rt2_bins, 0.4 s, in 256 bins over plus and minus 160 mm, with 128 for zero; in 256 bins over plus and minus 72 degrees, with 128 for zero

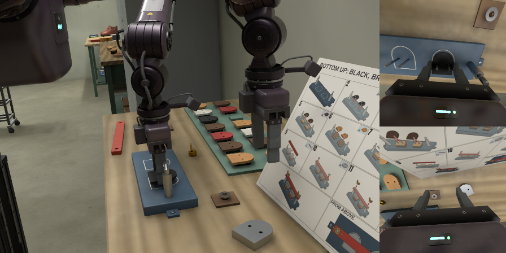R 503 -210 123, 0 0 -100, 3 -100 0, 66. L 307 -84 44, 0 1 -100, 6 -100 -1, 52. Base. Camera 275 -854 398, 13 94 -31, 99 -16 -7

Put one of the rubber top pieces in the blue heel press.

0 128 128 128 128 128 128 101 128 128 120 127 128 128 106 128 128 128
